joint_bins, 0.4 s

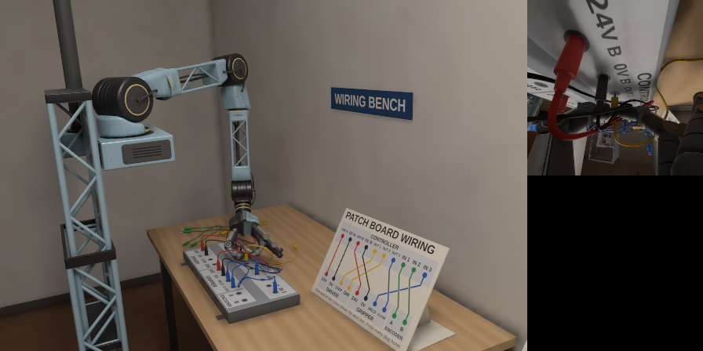R joints -30 78 -6 110 -43 34 90, 427 8 66, -24 -66 -71, 94 -33 -2, 9, tips 0 -18 158, 30 124 157, 0 15 160, -30 119 162. Torso joints 823. Base. Camera -149 -1488 765, 39 89 -24, 91 -41 -5

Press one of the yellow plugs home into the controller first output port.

128 131 128 125 128 128 128 0 128 143 119 128 120 134 128 106 113 128 120 135 128 128 128 128
